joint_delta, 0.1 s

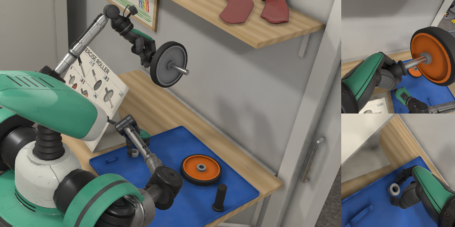R joints 70 -6 -81 66 32 -71 61, 530 176 907, 0 0 -100, 97 25 0, 44, tips 15 18 125, 23 76 126, 7 76 125, -10 40 66, -21 39 59. L joints 87 34 -33 65 83 -97 31, 584 187 1270, -25 -58 -78, -97 20 16, 0, tips 14 -43 122, 20 -52 123, 4 -48 122, -12 -52 119, -27 -50 108. Torso joints 303. Base. Camera -454 -726 2026, 65 50 -57, 66 -75 10

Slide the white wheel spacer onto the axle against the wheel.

R506501482495509513511499t500500500i500500500m500500500r500500499l500500500 L500500502501502500501500t503478490i499517492m501502499r500500500l500500500 B500500500
